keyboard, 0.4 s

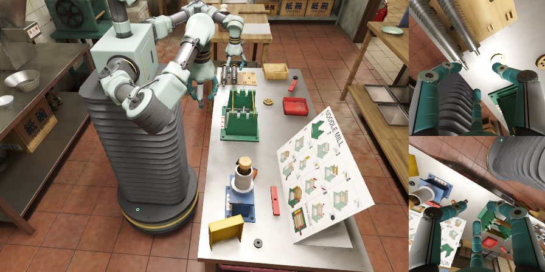R -21 512 723, 0 100 0, 9 0 100, 44, tips 0 -30 147, 26 15 147, -26 15 147. L 145 719 1312, 0 100 0, 100 0 -9, 65, tips 0 41 147, 35 -20 147, -35 -20 147. Base. Camera 853, -2 69 72, 100 3 0

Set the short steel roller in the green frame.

L> d7 f29 w72
